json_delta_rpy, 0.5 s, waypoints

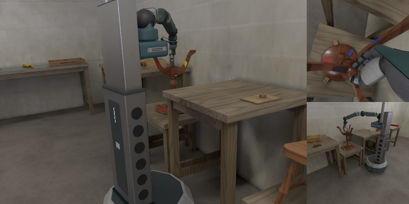R 559 431 950, -34 -45 -83, 52 65 -56, 22, tips 15 30 124, 24 65 125, 7 69 125. Base. Camera -638 -1131 1154, 52 81 -26, 83 -55 -6

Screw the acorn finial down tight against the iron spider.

{"arm": {"position": {"x": 2.9, "y": -6.2, "z": -1.2}, "rotation": {"roll": -1.7, "pitch": 2.3, "yaw": -67.5}, "grip": 0.08, "thumb": {"thumb_x": 0.4, "thumb_y": 4.9, "thumb_z": -1.0}, "index": {"index_x": -0.3, "index_y": -1.4, "index_z": -0.7}, "middle": {"middle_x": -0.2, "middle_y": -3.3, "middle_z": -0.9}}}
